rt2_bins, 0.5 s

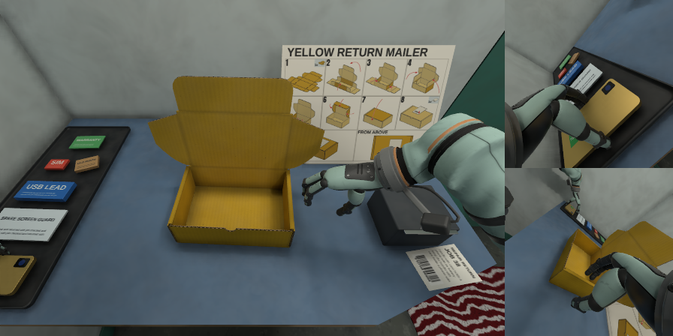R 427 -129 929, 4 13 -99, 34 93 14, 45, tips 12 11 104, 17 68 106, 4 68 105. L 345 505 822, 0 0 -100, -100 4 0, 65, tips 13 1 106, 17 -77 106, 3 -77 105. Base. Head 0 35. Camera 194 1 1285, 67 0 -74, 0 -100 0

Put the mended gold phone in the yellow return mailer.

0 128 128 128 128 128 128 114 128 128 128 128 128 128 128 128 128 130 125 163 128 128 128 96 127 127 128 128 128 128 128 128 128 128 128 128 128 128
